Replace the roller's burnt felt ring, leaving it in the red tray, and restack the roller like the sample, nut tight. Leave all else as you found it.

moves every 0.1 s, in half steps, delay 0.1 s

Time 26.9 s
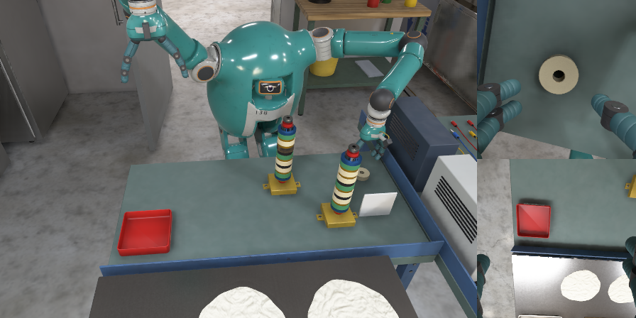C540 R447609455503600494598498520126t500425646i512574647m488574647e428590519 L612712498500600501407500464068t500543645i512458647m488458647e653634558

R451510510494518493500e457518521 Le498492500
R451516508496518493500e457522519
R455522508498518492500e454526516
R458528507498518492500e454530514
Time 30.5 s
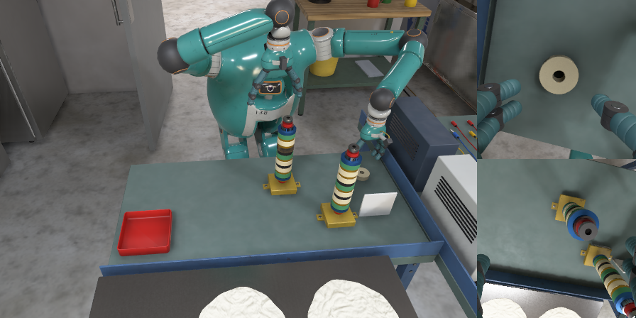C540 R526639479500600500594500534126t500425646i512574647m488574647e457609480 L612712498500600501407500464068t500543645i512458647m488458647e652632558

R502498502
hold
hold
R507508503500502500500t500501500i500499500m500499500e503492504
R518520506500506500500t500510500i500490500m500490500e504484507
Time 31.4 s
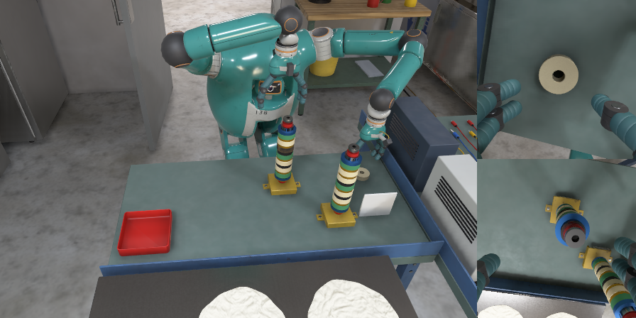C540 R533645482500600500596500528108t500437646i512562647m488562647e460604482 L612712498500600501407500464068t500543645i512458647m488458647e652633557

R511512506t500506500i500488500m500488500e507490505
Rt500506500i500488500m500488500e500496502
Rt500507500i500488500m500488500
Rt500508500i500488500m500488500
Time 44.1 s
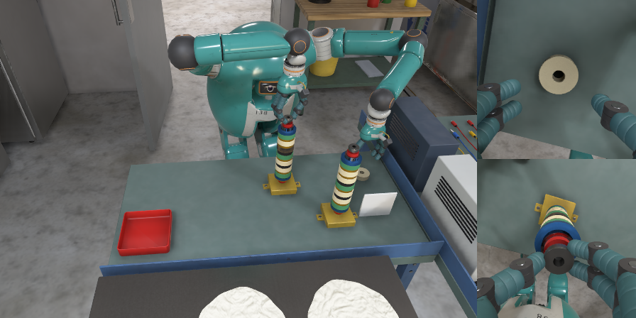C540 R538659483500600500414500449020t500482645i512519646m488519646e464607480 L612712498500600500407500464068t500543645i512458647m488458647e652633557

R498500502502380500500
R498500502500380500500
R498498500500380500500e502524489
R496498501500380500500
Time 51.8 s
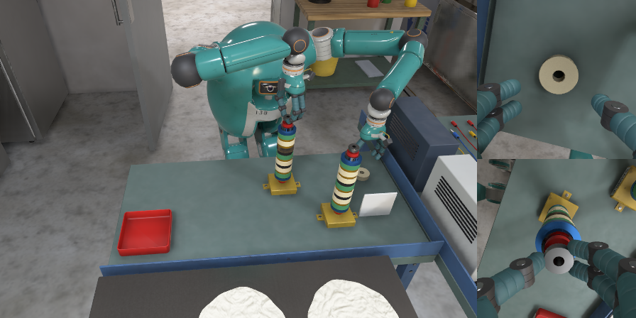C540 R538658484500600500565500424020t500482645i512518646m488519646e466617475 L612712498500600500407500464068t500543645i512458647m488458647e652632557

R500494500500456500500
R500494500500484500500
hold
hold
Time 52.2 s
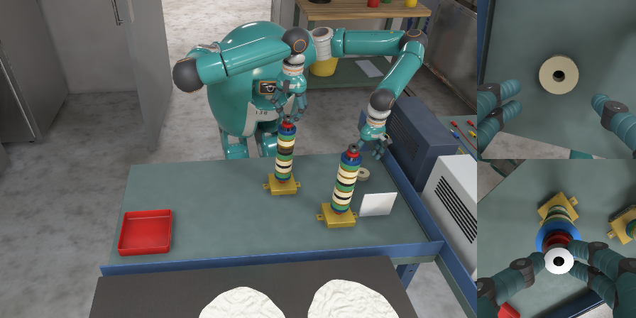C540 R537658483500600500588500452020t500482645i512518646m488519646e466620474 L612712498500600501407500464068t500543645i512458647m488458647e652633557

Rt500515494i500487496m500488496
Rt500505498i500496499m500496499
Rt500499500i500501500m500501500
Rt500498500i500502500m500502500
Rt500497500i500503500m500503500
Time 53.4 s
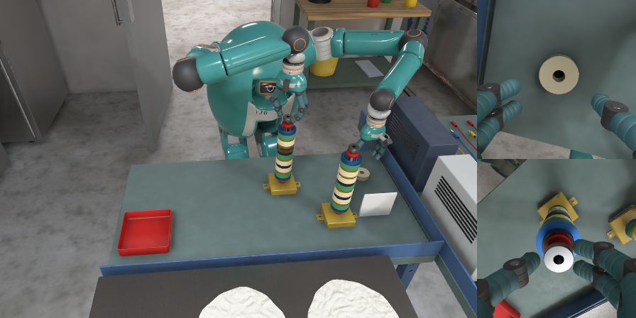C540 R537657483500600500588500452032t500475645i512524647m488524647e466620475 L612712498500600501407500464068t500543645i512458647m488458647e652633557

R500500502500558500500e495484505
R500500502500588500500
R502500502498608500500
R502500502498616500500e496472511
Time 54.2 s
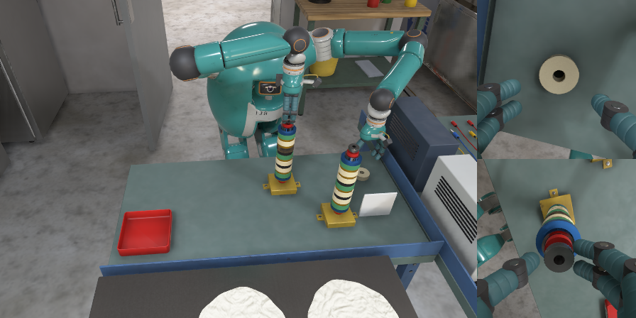C540 R538658484500600500481500402032t500475645i512524647m488524647e465612477 L612712498500600501407500464068t500543645i512458647m488458647e652633557

R502500500498620500500
R502502498500620500500
R501500496500618500500e497476513
R500498498500618500500
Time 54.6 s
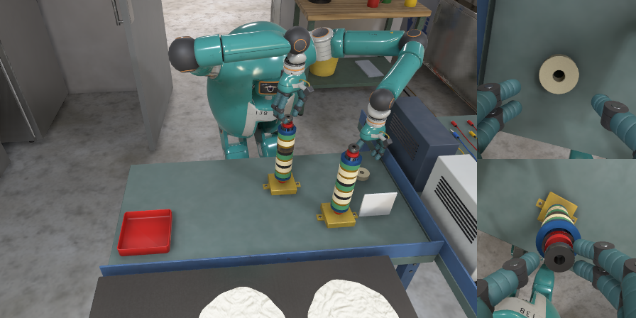C540 R538658483500600500412500452032t500475645i512524647m488524647e464607480 L612712498500600501407500464068t500543645i512458647m488458647e652633557

R500498498498620500500e495470517
R500502498498618500500
R500500498498618500500
R500502498500620500500e501476516
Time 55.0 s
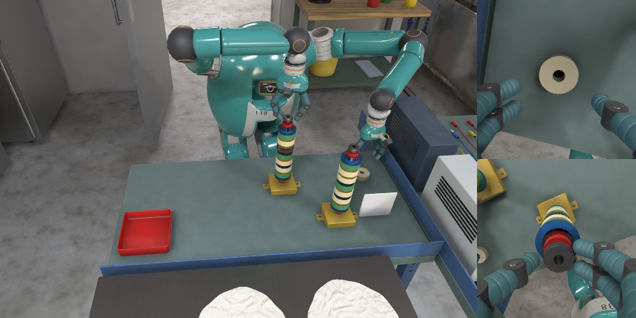C540 R538658483500600500407500536032t500475645i512524647m488524647e464602483 L612712498500600500407500464068t500543645i512458647m488458647e652633557

R498500498500620500500
R498500498500618500500
R498498498500620500500e501470522
R498500498498620500500
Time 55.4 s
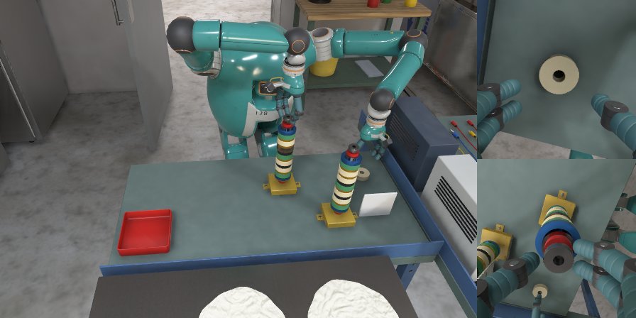C540 R538658483500600500467500594032t500475645i512524647m488524647e464597487 L612712498500600501407500464068t500543645i512458647m488458647e652633557

R498500500498618500500
R496500503500618500500
R496500501500616500500t500504500i500495500m500495500e505470525
R498500502500600500500t500505500i500494500
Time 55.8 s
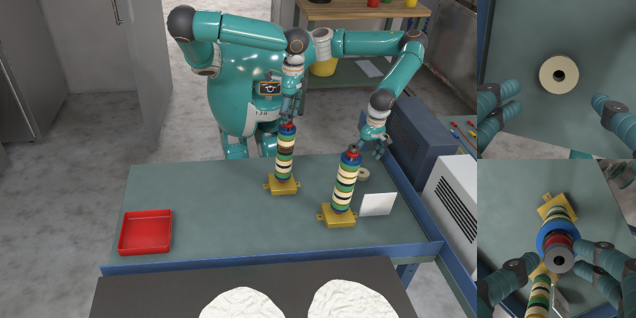C540 R538658483500600500552500585032t500475645i512524647m488524647e464591491 L612712498500600501407500464068t500543645i512458647m488458647e652633557

R500500502500578500500i500494500m500495500
R500502500500544500500t500505500i500500499m500501499
R500500498500510500500t500505500
R500500498500472500500t500504499i500495499m500495499
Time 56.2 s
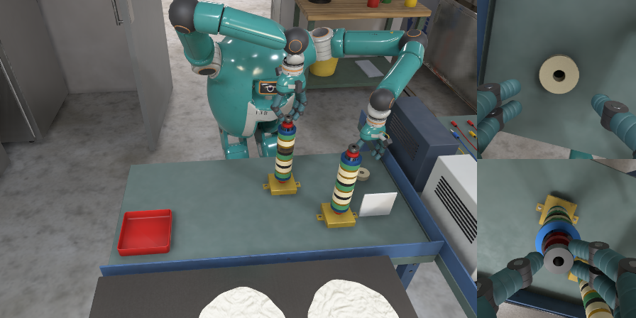C540 R537658483500600500590500544024t500479646i512520647m488521647e465586495 L612712498500600501407500464068t500543645i512458647m488458647e652633557

R500500498500442500500t500511495i500487496m500488497
R502500500500412500500t500518492i500480494m500482495
R502500498500390500500t500520491i500481493m500483494
R502500498500382500500t500517492i500483494m500486495e497526478
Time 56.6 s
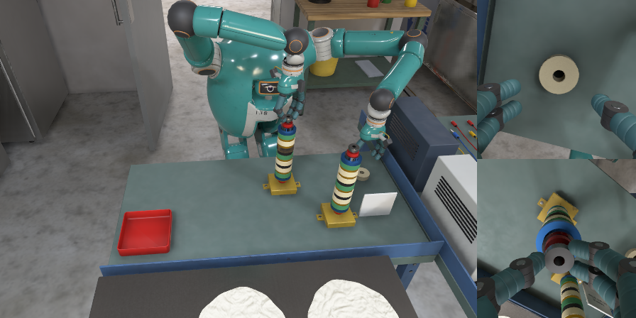C540 R537658483500600500567500574020t500482645i512519647m488519646e464589492 L612712498500600501407500464068t500543645i512458647m488458647e652633557

R502500500500382500500t500514495i500487496m500489497
R502500500500382500500
R504500499502380500500e498524482
R502500502502382500500t500514494
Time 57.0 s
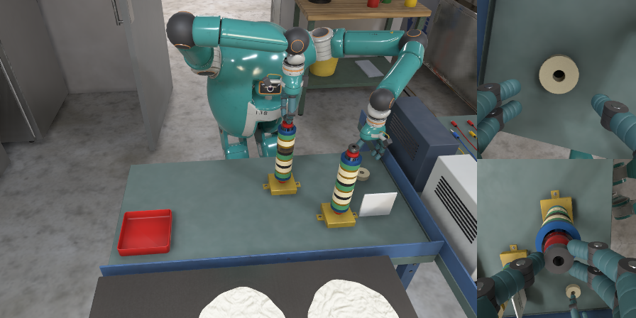C540 R538658483500600500486500599020t500481645i512518647m488519646e463596487 L612712498500600500407500464068t500543645i512458647m488458647e652633557

R502500502500380500500
R502500502500380500500t500515494i500486495m500488496
R502500502500380500500e505524485
R503500504500382500500t500514494i500487495m500489496
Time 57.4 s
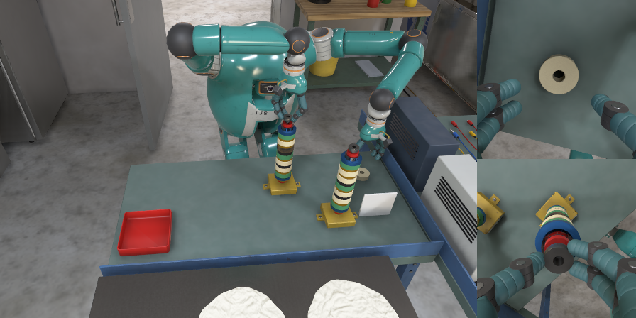C540 R538658483500600500415500553020t500481645i512518647m488519647e464601483 L612712498500600501407500464068t500543645i512458647m488458647e652633557

R501500504500380500500
R501500504502380500500t500515494i500486495m500488496e501522487
R500500502502382500500t500517493i500484495m500486495
R499500504502380500500t500518492i500484494
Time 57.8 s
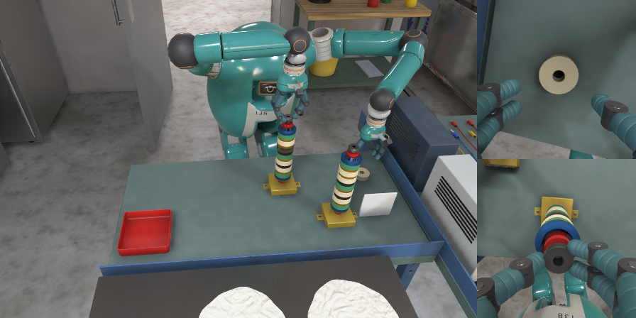C540 R538658483500600500405500469020t500481645i512518647m488518646e464606481 L612712498500600501407500464068t500543645i512458647m488458647e652633557

R498500502500380500500t500520491i500482493m500484494e501524487
R498500502500380500500
R498500502502382500500
R498500502502382500500e502524489
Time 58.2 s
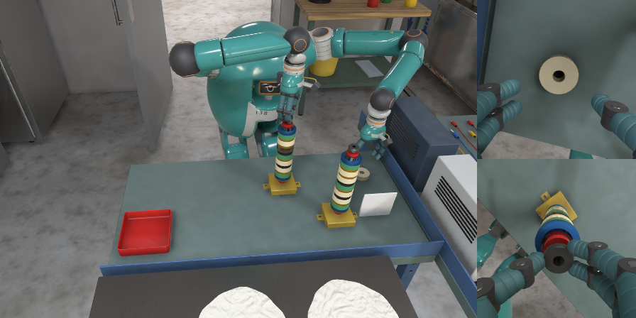C540 R538658484500600500463499407020t500482645i512518647m488518646e465611478 L612712498500600500407500464068t500543645i512458647m488458647e652633557

R498500500502380500500
R498498500502380500500
R498496500500384500500e501516494
R498496500500400500500t500518492i500484494m500485494e496498501
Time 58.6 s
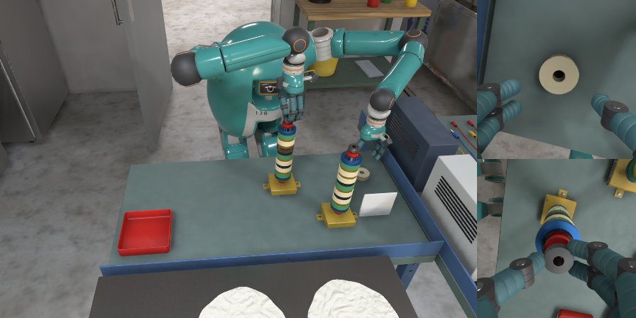C540 R538658484500600500548500412020t500482645i512518647m488518646e466617476 L612712498500600501407500464068t500543645i512458647m488458647e652633557

R498496500500422500500t500516493i500486495m500487495e497488505
R500496500500456500500t500518492i500484494m500485494
Rt500520491i500483494m500484494
hold
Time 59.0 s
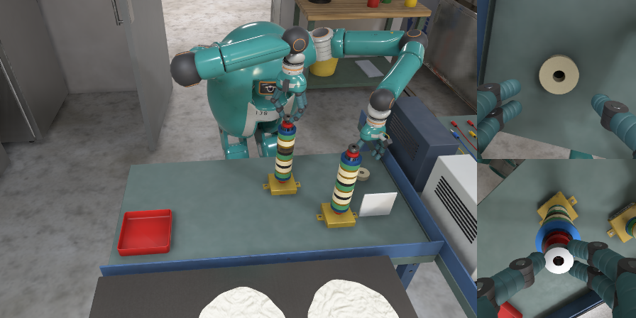C540 R537658483500600500587500452020t500481645i512518647m488518646e465616476 L612712498500600501407500464068t500543645i512458647m488458647e652633557

hold
R500496500t500510496i500491497m500492497
Rt500499500i500499500m500499500
Rt500499500i500501500m500501500
Rt500498500i500503500m500503500
Rt500497500i500504500m500504500
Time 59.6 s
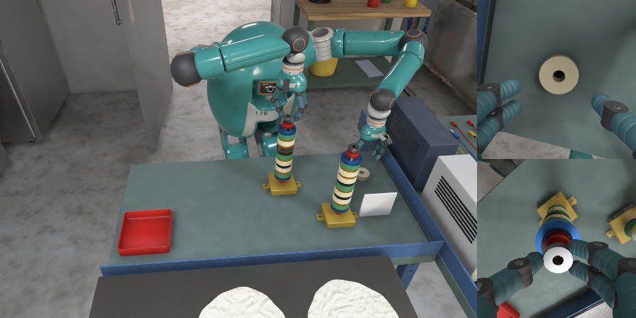C540 R538657483500600499588500452023t500479645i512519647m488519647e465616476 L612712498500600500407500464068t500543645i512458647m488458647e652633557

Rt500497500i500504500m500504500
R500500500i500504500
Rt500498500
hold
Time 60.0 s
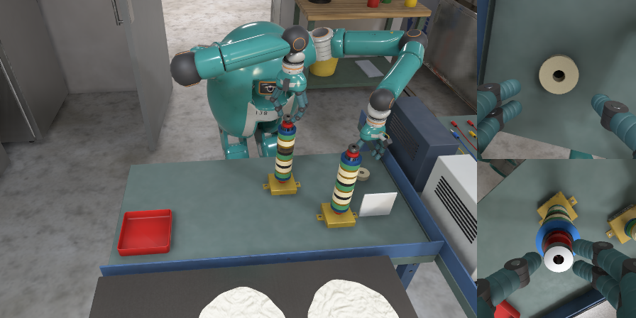C540 R537657483500600500588500452031t500476645i512524647m488524647e465616476 L612712498500600501407500464068t500543645i512458647m488458647e652633557

hold
R500500500500514500500t500499500
R500500502500542500500
R500500502500574500500
R500500502500600500500e496478509
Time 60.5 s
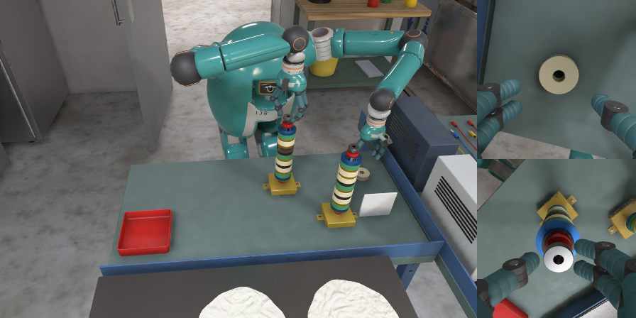C540 R538657484500600500580500441033t500475645i512525647m488524647e465616476 L612712498500600501407500464068t500543645i512458647m488458647e652633557

R502500500500614500500
R502500500500620500500i500499500e496474511
R502502500500620500500 Le502506502
R502500500500618500500e497474513
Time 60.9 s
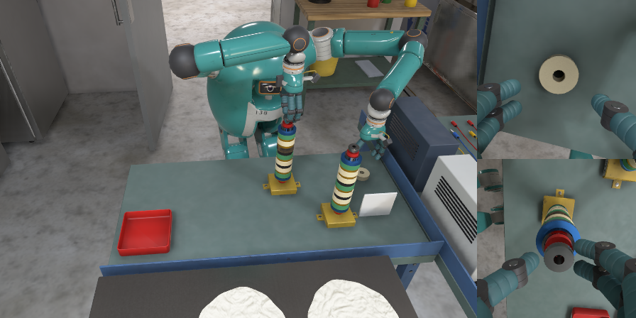C540 R538657484500600500514500401033t500474645i512525647m488524647e465611478 L612712498500600501407500464068t500543645i512458647m488458647e652633557

R502504500500618500500 L500504502500498500500
R502494500498620500500e495468517
R502502500500620500500
R502500498498618500500
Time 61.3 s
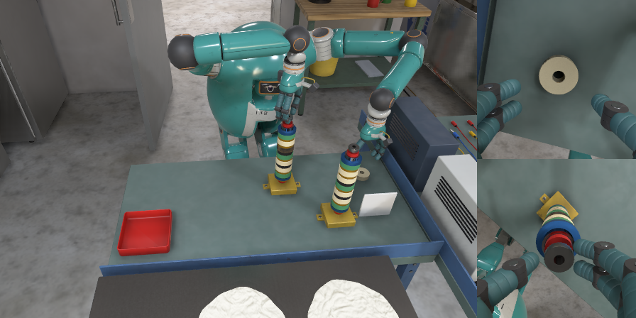C540 R538657484500600500433500426033t500474645i512524647m488524647e464606481 L612712498500600500407500463068t500543645i512458647m488458647e653633558

R502498498498620500500e499472516
R500500498500620500500
R500500498500618500500
R499502496500618500500e500474518
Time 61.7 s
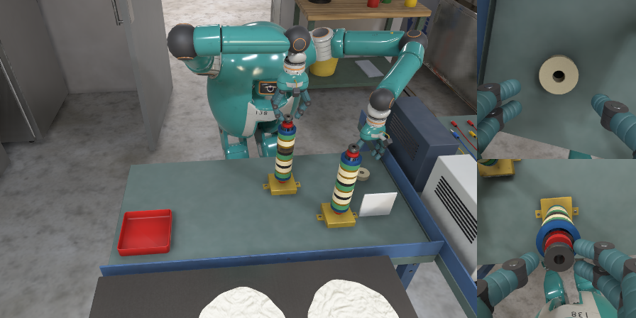C540 R539657483500600500400500504033t500474645i512524647m488524647e464600484 L612712498500600500407500463068t500543645i512458647m488458647e653633558

R499500496498620500500
R498500498498620500500
R498500500500618500500e504474520
R498500500500618500500
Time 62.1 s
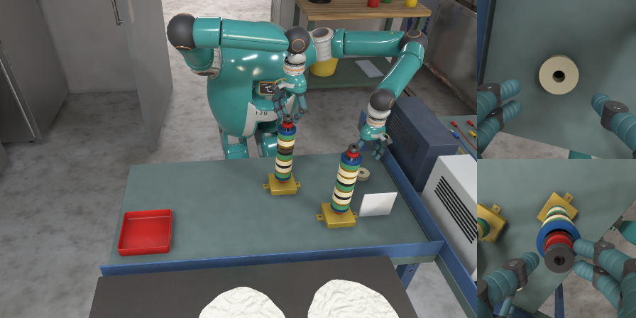C540 R538657483500600500439500579033t500474645i512524647m488524647e464595488 L612712498500600500407500463068t500543645i512458647m488458647e653634558

R498500498500618500500 L500500500
R496502501500620500500e505470525
R496500501500620500500
R498498502498618500500
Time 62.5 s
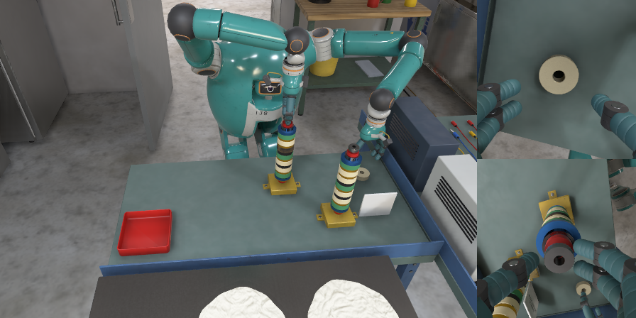C540 R538658483500600500522500598033t500474645i512524647m488524647e464589493 L612712498500600500407500463068t500543645i512458647m488458647e653633558

R498502502500608500500t500505500i500494500m500494500
R498500500500590500500e502492508
R498500500500560500500t500505500i500494500
R500500500500528500500t500505500i500497499m500499499
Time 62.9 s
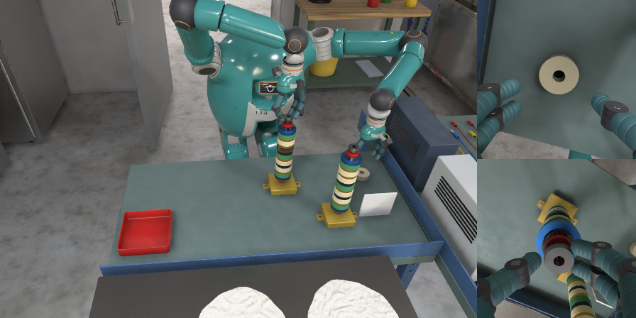C540 R537658483500600500584500554026t500478645i512521647m488521647e465585497 L612712498500600500407500463068t500543645i512458647m488458647e653633558

R500500500500492500500t500505500i500499499
R500500498500456500500t500504499i500495499m500495499
R502500498500424500500t500511495i500488496m500488496
R502500498500400500500t500518491i500482493m500483494
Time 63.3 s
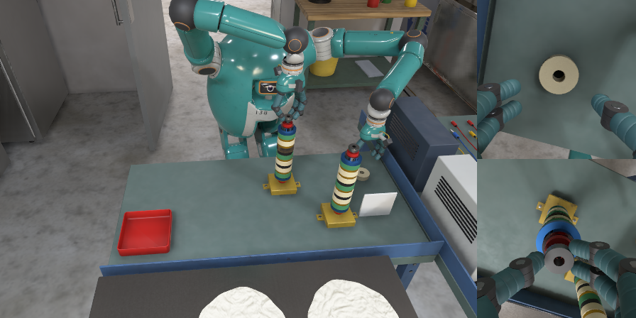C540 R537658483500600500583500556023t500481646i512520647m488521647e465586496 L612712498500600500407500463068t500543645i512458647m488458647e653633558

R502500498500386500500t500520491i500481493m500482494
R504500497500382500500t500520491e497526478
R504500499500380500500
R504500499500382500500
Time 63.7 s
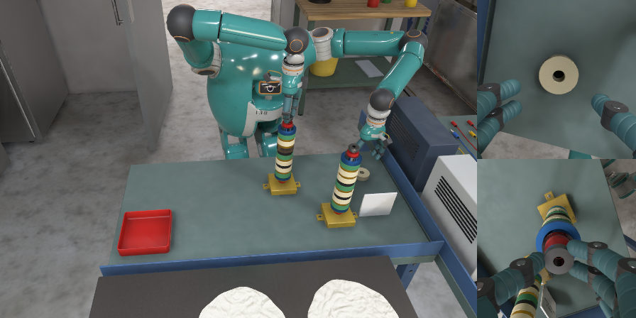C540 R538658483500600500519500598020t500482645i512518647m488519646e464591491 L612712498500600500407500463068t500543645i512458647m488458647e653633558

R504500501502380500500
R504500501502380500500e501522484
R502500502500382500500
R503500504500380500500
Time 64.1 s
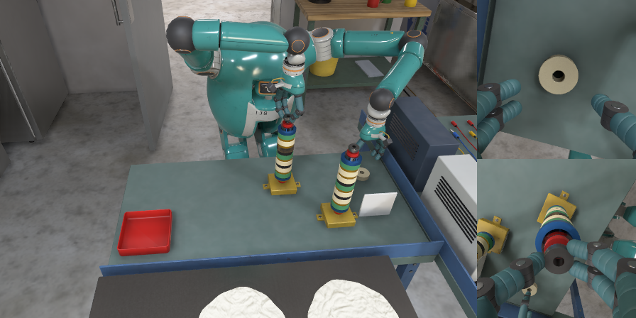C540 R538658483500600501437500578020t500482645i512518647m488519646e464597486 L612712498500600500407500463068t500543645i512458647m488458647e653633558

R503500504500380500500
R503500504502380500500e503524485
R501500504502382500500
R501500504500380500500e500514492
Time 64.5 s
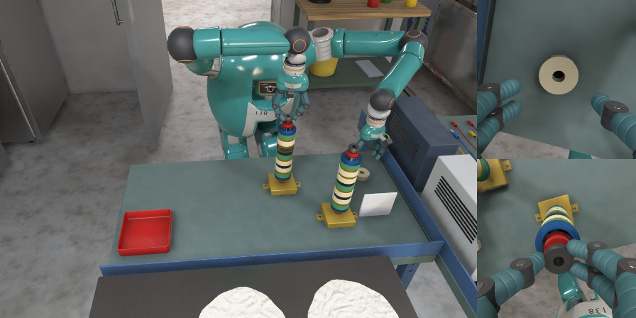C540 R538658483500600500400500501020t500482645i512518647m488519647e464603482 L612712498500600500407500463068t500543645i512458647m488458647e653633558

R499500504500380498500
R499500504502382500500e500518490
R499500504502380500500
R499500504500380500500
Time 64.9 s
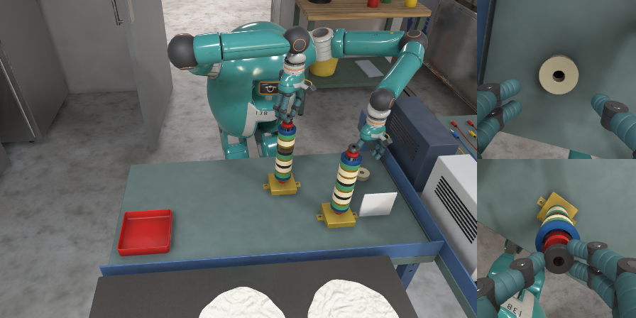C540 R538658483500600500435500424020t500482645i512518647m488519647e464607480 L612712498500600500407500463068t500543645i512458647m488458647e653633558

R496500503500382500500e502522489
R496500503502382500500
R496498501502380500500
R498496500500380500500e506522491
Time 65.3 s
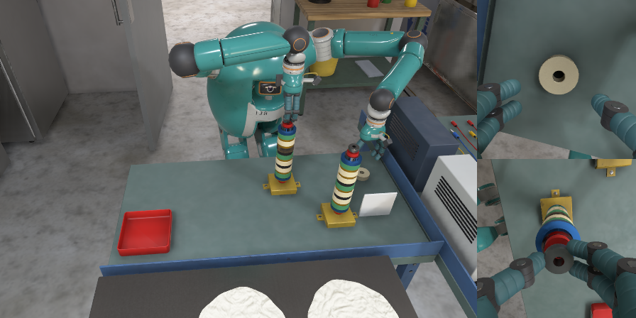C540 R538658484500600500516500401020t500482645i512518647m488519647e464612478 L612712498500600500407500463068t500543645i512458647m488458647e653634558

R498496500500390500500
R498496498500410502500
R498498498500440502500
R500498498500472500500
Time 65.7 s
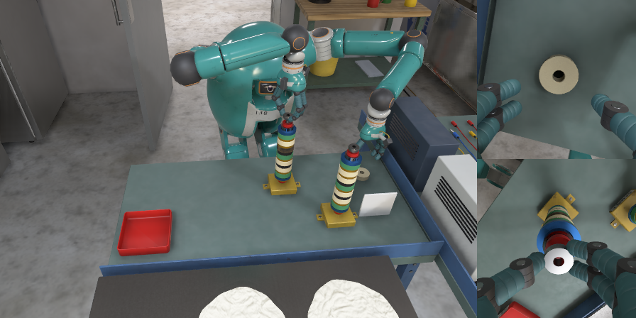C540 R537657484500600500581500442020t500482645i512518647m488519647e465617476 L612712498500600500407500463068t500543645i512458647m488458647e653633558

hold
hold
hold
R500496500
R500494500502500500500
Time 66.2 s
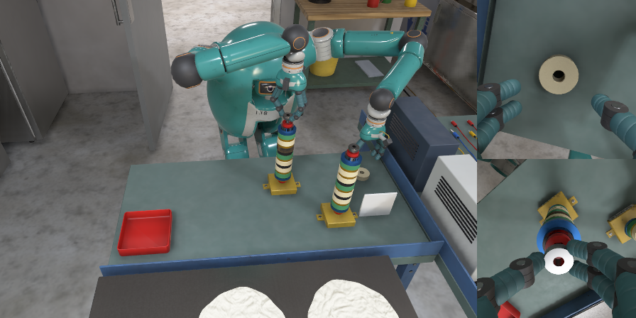C540 R537657483500600500588500452020t500482645i512518647m488519647e466617475 L612712498500600500407500463068t500543645i512458647m488458647e653633558

R500488498
R496484491
R488486472e489490504
R480494451500502500500
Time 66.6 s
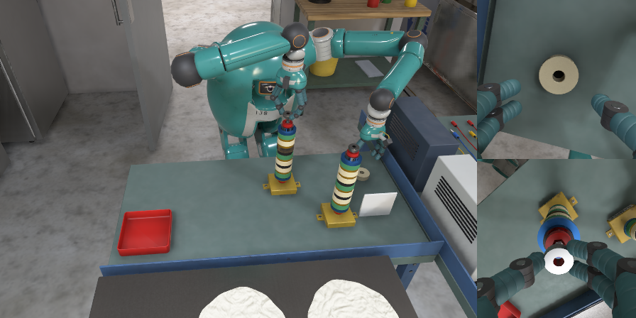C540 R537654483500600501588500452020t500482645i512518647m488519647e465617476 L612712498500600500407500463068t500543645i512458647m488458647e653633558

R473510438500516500500
R473532438498534500500
R479560449498564500500
R487586466500590500500
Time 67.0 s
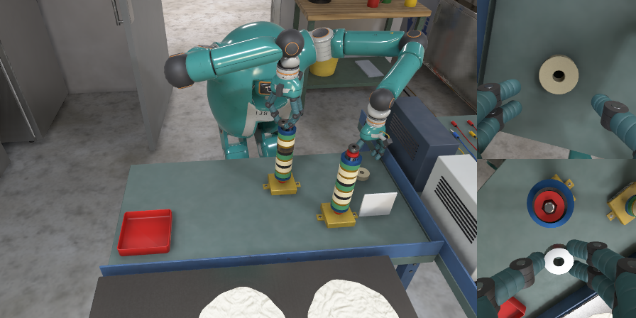C540 R532656471500600500581500442020t500482645i512518647m488519647e460618476 L612712498500600500407500463068t500543645i512458647m488458647e653634558

R491600475500606500500e478530494
R492606479498610500500e483528495
R492606479498612500500
R491608477500614500500
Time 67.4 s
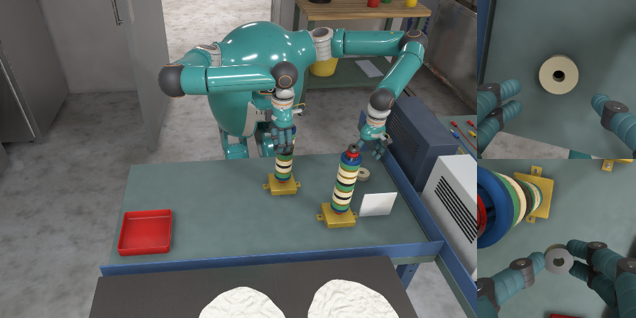C540 R530676465500600500522500402020t500482645i512518647m488519647e456625474 L612712498500600500407500463068t500543645i512458647m488458647e653633558

R493606477500614500500
R493606477498614500500
R491606477498614500500e501538494
R491602477498610500500
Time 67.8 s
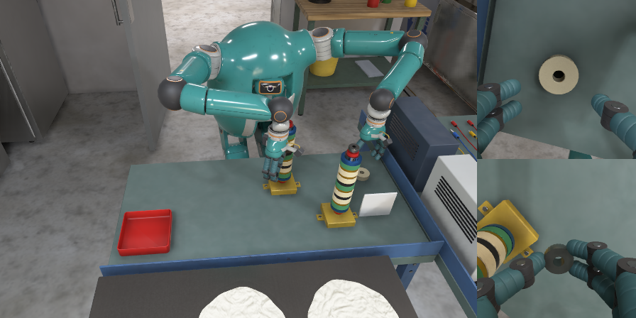C540 R528700459500600500442500418020t500482645i512518647m488519647e455634472 L612712498500600500407500463068t500543645i512458647m488458647e652633558

R494590481498592500500
R495580487500570500500
R498560492500540498500
R499544496498516498500
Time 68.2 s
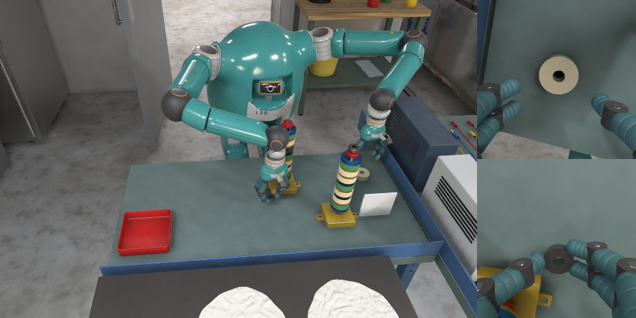C540 R526720455500600500404500473020t500482645i512518647m488519647e456643471 L612712498500600500407500463068t500543645i512458647m488458647e653633558

R500530498
R498524500500502500500
hold
R500504500t500515494i500487496m500487496
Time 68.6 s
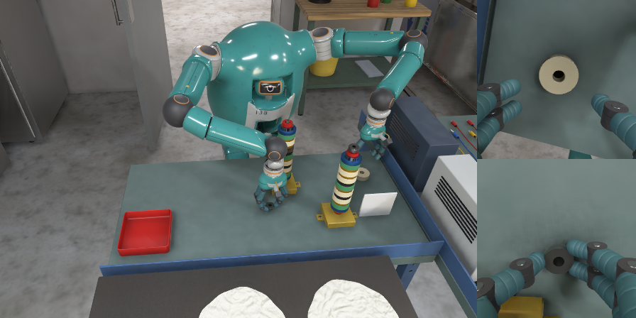C540 R526728455500600500402500480020t500482645i512518647m488519647e457647471 L612712498500600500407500463068t500543645i512458647m488458647e653633558

R502500500t500505498i500496499m500496499
Rt500499500i500501500m500501500
Rt500498500i500502500m500502500
Rt500497500i500503500m500503500
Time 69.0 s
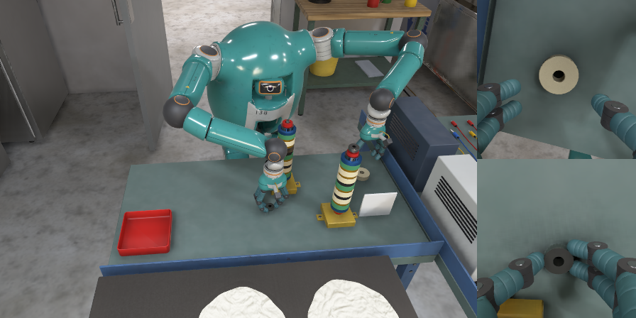C540 R526728455500600500402500481022t500480645i512519647m488520647e457648471 L612712498500600500407500463068t500543645i512458647m488458647e653633558

Rt500496500i500504500m500504500
Rt500494500i500507500m500505500
Rt500496500i500505499
hold
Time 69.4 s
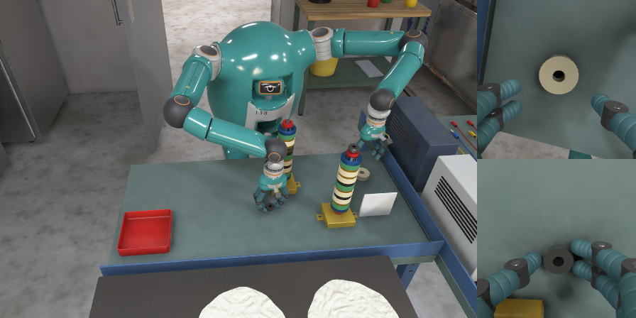C540 R526728455500600500402500481031t500476645i512523647m488524647e457648471 L612712498500600500407500463068t500543645i512458647m488458647e653633558

Rt500499500
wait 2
R500494500
R500488500t500495500i500504500m500504499
R500474500500502500500t500487500i500513500m500513499
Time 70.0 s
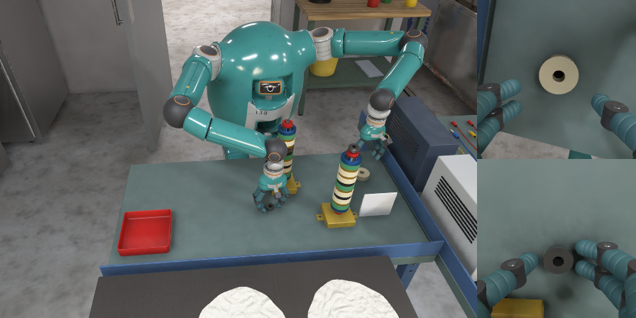C540 R526728455500600500402500481036t500473645i512526646m488526647e457647471 L612712498500600500407500463068t500543645i512458647m488458647e653633558

R500460502500506500500t500483500i500517500m500517499
R503440505500522500500m500514500
R504420507500538500500i500508500
R504402511500554500500e497442505
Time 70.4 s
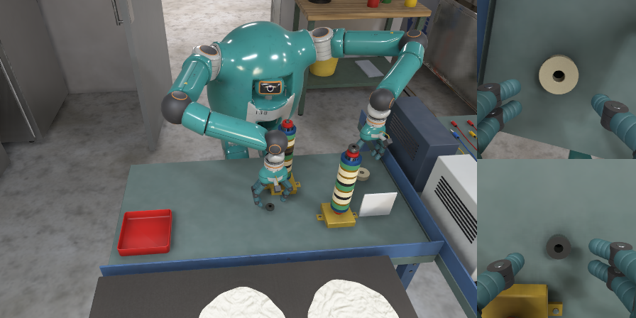C540 R526719455500600500401500488066t500458645i512541646m488541646e455643471 L612712498500600500407500463068t500543645i512458647m488458647e653633558

R505392513500564502500
R505388515500568502500
R507384515500568500500
R507388515500568500500
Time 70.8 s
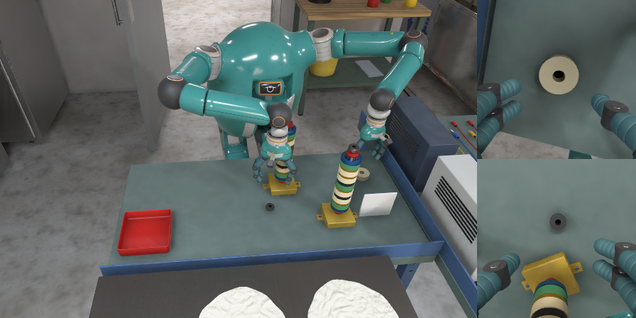C540 R528697458500600499405500531071t500455645i512544646m488544646e455631473 L612712498500600500407500463068t500543645i512458647m488458647e653634558

R507388513500570500500
R507388513500570500500e510438518
R507390515502568502500
R509398523500568502500
